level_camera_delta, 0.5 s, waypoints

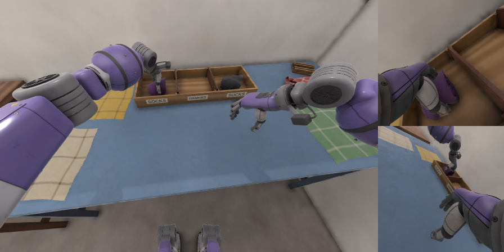R 191 350 272, 0 100 0, -72 0 69, 62, tips 15 8 125, 21 86 125, 4 86 126, -13 86 122. L -154 418 555, 1 100 -7, 10 -7 -99, 63, tips 15 -8 124, 21 -86 125, 4 -86 125, -13 -87 121. Base. Head 0 54. Camera 452, 0 81 59, 100 0 0

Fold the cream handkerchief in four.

R500500500500500500501t500500500i500500500m500500500r500500500 L500500500500500500514t501507500i500492500m500493500r501493500 B500500500 E500500
